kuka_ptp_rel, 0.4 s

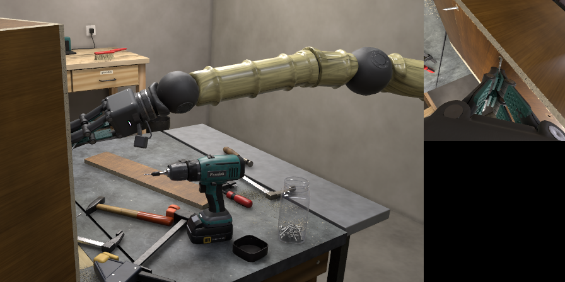R joints 103 16 39 25 99 21 -78, 1257 -424 1230, 90 -23 -37, 44 42 79, 0. Torso joints 706. Camera 1411 515 1551, -42 -84 -33, -90 44 4

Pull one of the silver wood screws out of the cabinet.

PTP_REL {A1 1.96, A2 0.27, A3 -6.47, A4 4.03, A5 0.20, A6 -2.11, A7 19.68}
GRIP(0.0)
